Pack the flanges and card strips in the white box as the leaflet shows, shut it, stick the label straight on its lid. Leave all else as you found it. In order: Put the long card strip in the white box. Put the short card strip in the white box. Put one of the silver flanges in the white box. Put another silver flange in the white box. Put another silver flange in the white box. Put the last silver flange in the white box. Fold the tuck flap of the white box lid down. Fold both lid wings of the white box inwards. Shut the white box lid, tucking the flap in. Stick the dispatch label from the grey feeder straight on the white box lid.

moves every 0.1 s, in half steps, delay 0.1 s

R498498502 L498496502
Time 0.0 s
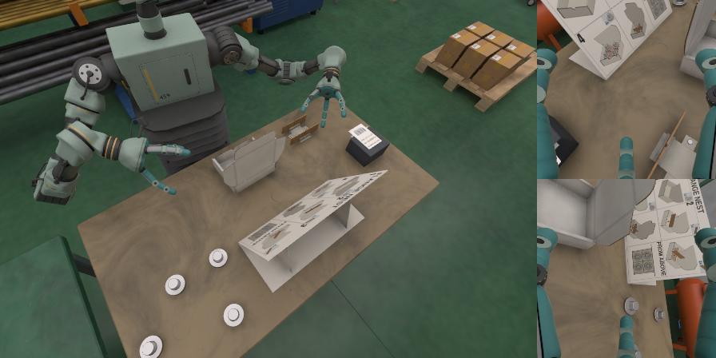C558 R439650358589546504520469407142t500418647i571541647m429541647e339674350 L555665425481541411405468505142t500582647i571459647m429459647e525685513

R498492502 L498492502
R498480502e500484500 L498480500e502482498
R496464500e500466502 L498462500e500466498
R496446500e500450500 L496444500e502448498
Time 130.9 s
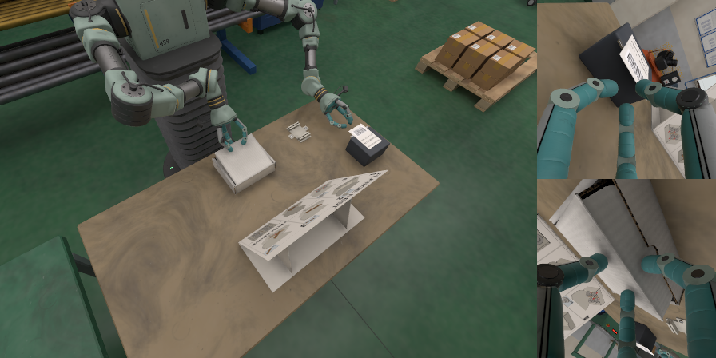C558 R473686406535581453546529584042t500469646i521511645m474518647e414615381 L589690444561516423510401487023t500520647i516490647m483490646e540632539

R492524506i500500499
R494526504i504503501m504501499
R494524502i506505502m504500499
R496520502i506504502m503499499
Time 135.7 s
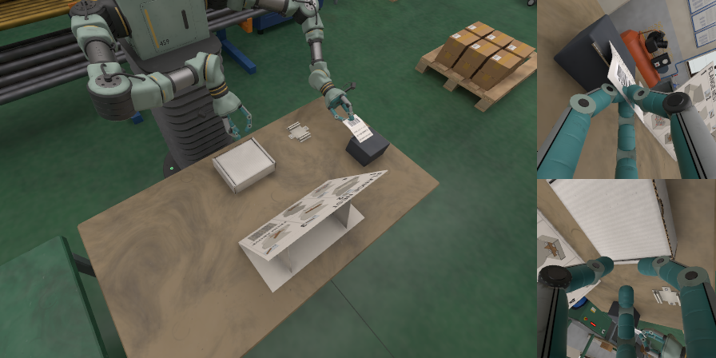C558 R480669407539589476529513595024t500479646i516510645m482510645e405606376 L587682441548516414509401487000t500508646i505497646m495497646e541626543

R513486458520480500500t500498501i503501502m498502502 L399472468500504504500
R507492452520480498500t500498501i503502501m498501501 L387476458500504504500e504496484
R503496448520480496500 L383480452502502504500e505502468
R499502444518480496500 L383484446504502504500e507504456
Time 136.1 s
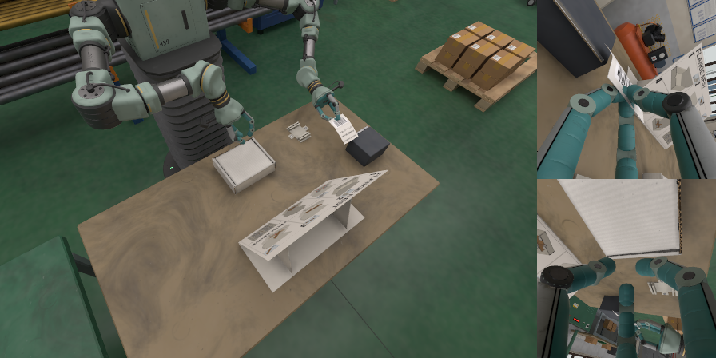C558 R483668399541591493517500599028t500477647i519511646m481511646e395610372 L568678434546517413511402486000t500508646i505497646m495497646e541625542

R495506442518480496500 L383486442506502506500e507510444
R491510440516480496500 L385488438508502506500e507510432
R487514440516480494500 L387488434510500506500
R481518440516480494500 L389490432512500508500
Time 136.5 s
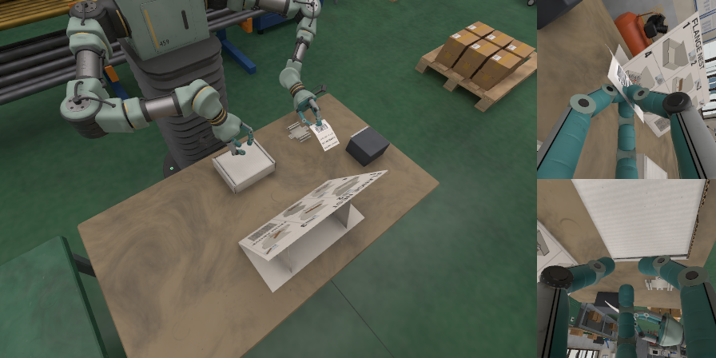C558 R482670389543590508505489599029t500477647i520512646m481511646e387616371 L548676423544523414515403481000t500508646i505498646m495497646e542627531

R477524440514480492500 L389490430514498508500
R473526440514480492500 L387492434516498508500e492514390
R471530440512480492500 L383494438516498508500
R469532442512482492500 L381492446514498508500
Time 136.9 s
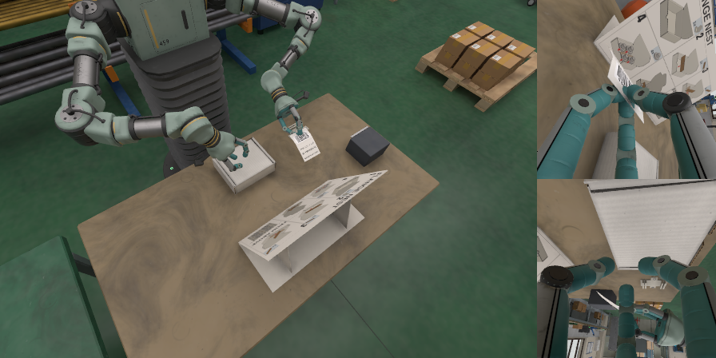C558 R478675378545587521492480598029t500477647i520512646m481511646e381623370 L528676411544533417520406473000t500508646i505498646m495497646e541630513

R469532448510482492500 L379492454514498508500
R475524462506486492500 L377490462512498508500
R484514474504490494500 L375490468512498508500e452536395
R490506488 L374490474510498508500e442540397
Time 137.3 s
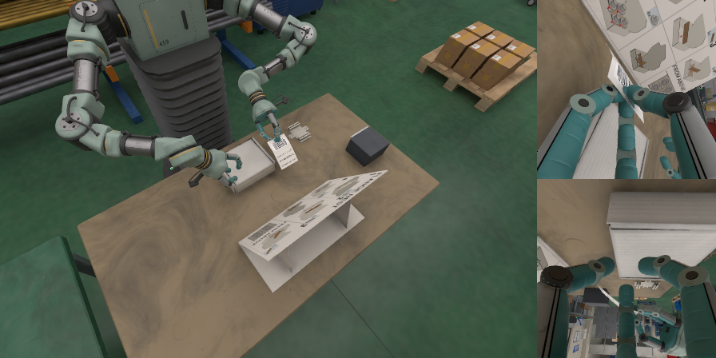C558 R474680370547583530481476595029t500477647i520512646m481511646e378629371 L504675403543543421525410465000t500508646i505498646m495497646e534637494

L374490478510498506500e436544401
L380488484508500504500
L392488488506500504500
L418490493504500504500
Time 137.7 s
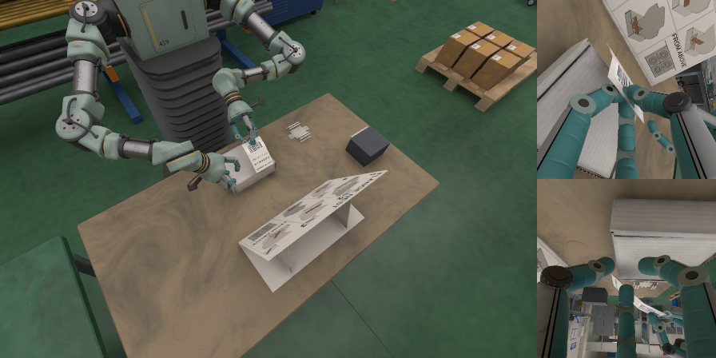C558 R473680370547583530481476595029t500477647i520512646m481511646e378629371 L483673400541548423528413461000t500508646i505498646m495497646e522645478

L444492497504498502500
L472496500
hold
hold
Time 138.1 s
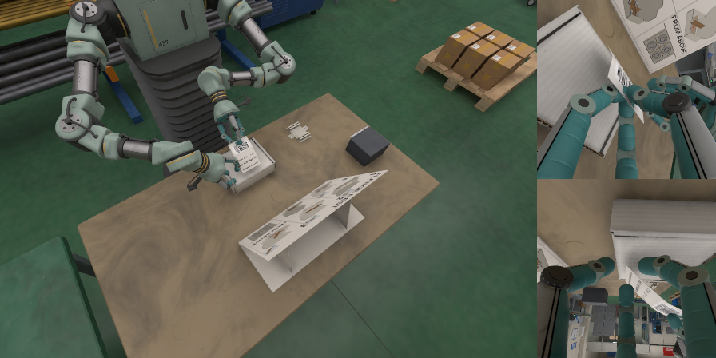C558 R473680370547583530481476595029t500477647i520512646m481511646e378629371 L478673399542550424529413459000t500508646i505498646m495497646e516650473

hold
hold
hold
R502498504 L500498506
hold
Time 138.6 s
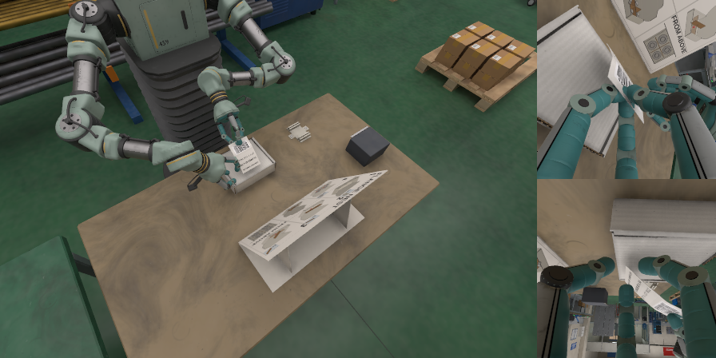C558 R474680370547583530481476595029t500477647i520512646m481511646e378629371 L478673399542550424529413459000t500508646i505498646m495497646e516650474

hold
R500496504
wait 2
L500500504500500502500
L500506506
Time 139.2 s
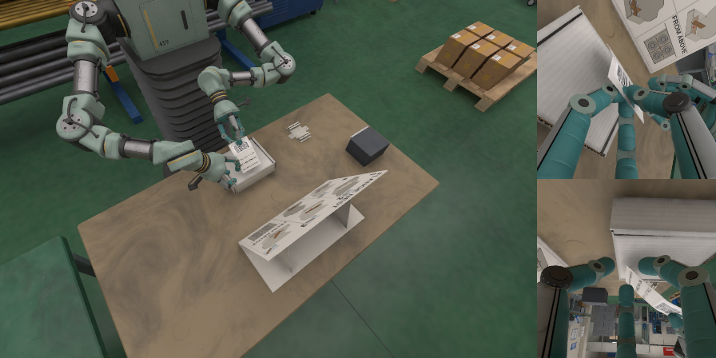C558 R474680370547583530481476595029t500477647i520512646m481511646e378629371 L478673399542550424529413459000t500508646i505498646m495497646e516650474

R504498506 L498514508500498506500
R510498514 L496522510502496508500
R520500524 L494528512504496510500
R531502534 L492532514508498510500
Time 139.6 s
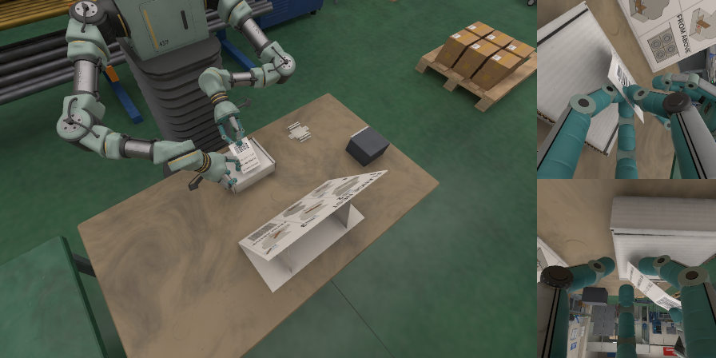C558 R475681371547583530481476595029t500477647i520512646m481511646e379629371 L478676400541552425533415459000t500508646i505498646m495497646e516652475

R539504541 L492534514510498510500
R543504547 L492532512512500510500
R541506547 L494530510512500508500
R539506547 L494528508512500508500
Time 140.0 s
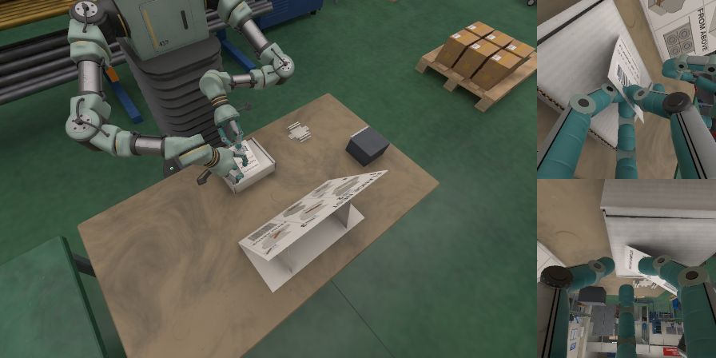C558 R482682378547583530481476595029t500477647i520512646m481511646e385631373 L477683402538559429538420454000t500508646i505498646m495497646e516653476

R531510544 L496526508510500508500
R525510540 L496522506508500508500
R515514534 L498516504506500506500
R508516530 L498510504
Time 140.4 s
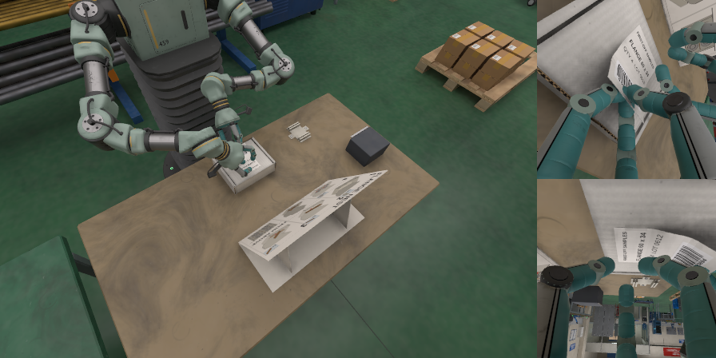C558 R488684386547583530481476595029t500477647i520512646m481511646e390632374 L476689403535565433542425449000t500508646i505498646m495497646e516654477

R502518524 L498504502502500502500
R500518518
R500516510
R500514506
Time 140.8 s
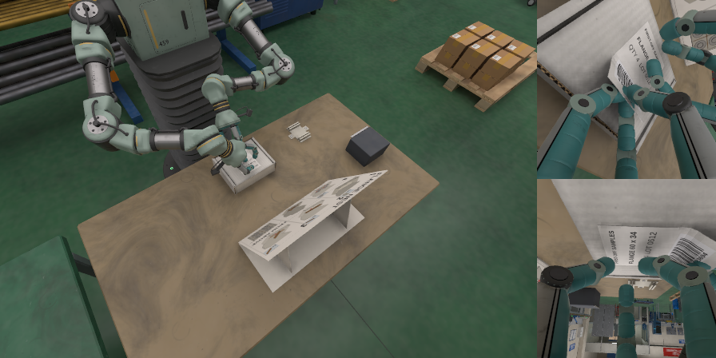C558 R488687389547583530481476595029t500477647i520512646m481511646e390635375 L476690403535566434543426448000t500508646i505498646m495497646e516654477

R500508504
R498504502
L498496504
R498502502
